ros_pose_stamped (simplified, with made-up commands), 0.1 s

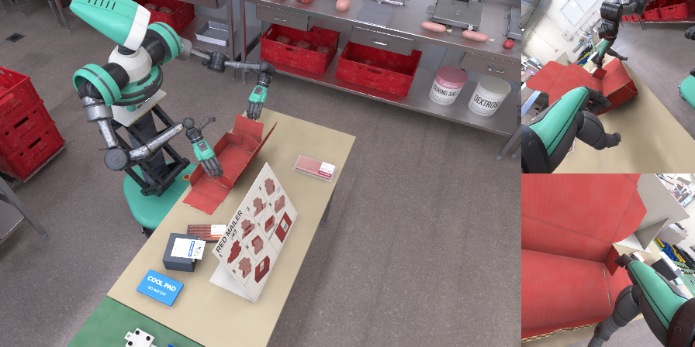R 515 -90 858, 12 5 -99, 90 -44 8, 96, tips 15 -36 106, 21 130 107, 3 131 108, -13 131 104, -31 125 83. L 525 243 925, 3 -19 -98, -13 97 -20, 55, tips 14 -12 125, 21 -82 126, 4 -82 125, -13 -82 122, -28 -84 109. Base. Camera 1261 -934 2119, -33 56 -77, 86 51 1
right_pose: {position: {x: 0.5153, y: -0.0904, z: 0.8582}, orientation: {x: 0.845, y: 0.531, z: 0.062, w: 0.010}}
right_gripper: {position: 0.0960}
right_thumb: {thumb_x: 0.0148, thumb_y: -0.0360, thumb_z: 0.1060}
right_index: {index_x: 0.0213, index_y: 0.1300, index_z: 0.1066}
right_middle: {middle_x: 0.0035, middle_y: 0.1311, middle_z: 0.1082}
right_ring: {ring_x: -0.0126, ring_y: 0.1309, ring_z: 0.1040}
right_little: {little_x: -0.0310, little_y: 0.1251, little_z: 0.0830}
left_pose: {position: {x: 0.5251, y: 0.2426, z: 0.9253}, orientation: {x: -0.066, y: 0.993, z: -0.098, w: 0.009}}
left_gripper: {position: 0.0549}
left_thumb: {thumb_x: 0.0145, thumb_y: -0.0120, thumb_z: 0.1245}
left_index: {index_x: 0.0208, index_y: -0.0817, index_z: 0.1257}
left_middle: {middle_x: 0.0039, middle_y: -0.0820, middle_z: 0.1254}
left_ring: {ring_x: -0.0128, ring_y: -0.0820, ring_z: 0.1220}
left_little: {little_x: -0.0277, little_y: -0.0842, little_z: 0.1094}
base: {forward: 0.0000, left: 0.0000, turn_left: 0.000}

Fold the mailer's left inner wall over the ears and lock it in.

right_pose: {position: {x: 0.5153, y: -0.0905, z: 0.8578}, orientation: {x: 0.845, y: 0.531, z: 0.062, w: 0.010}}
right_thumb: {thumb_x: 0.0152, thumb_y: -0.0355, thumb_z: 0.1063}
right_index: {index_x: 0.0203, index_y: 0.1308, index_z: 0.1067}
right_middle: {middle_x: 0.0038, middle_y: 0.1305, middle_z: 0.1087}
right_ring: {ring_x: -0.0126, ring_y: 0.1308, ring_z: 0.1041}
left_pose: {position: {x: 0.5242, y: 0.2428, z: 0.9256}, orientation: {x: -0.066, y: 0.993, z: -0.098, w: 0.009}}
left_gripper: {position: 0.0553}
left_thumb: {thumb_x: 0.0146, thumb_y: -0.0120, thumb_z: 0.1245}
left_index: {index_x: 0.0207, index_y: -0.0812, index_z: 0.1258}
left_ring: {ring_x: -0.0128, ring_y: -0.0819, ring_z: 0.1220}
left_little: {little_x: -0.0276, little_y: -0.0840, little_z: 0.1094}
base: {forward: -0.0002, left: 0.0001, turn_left: 0.000}
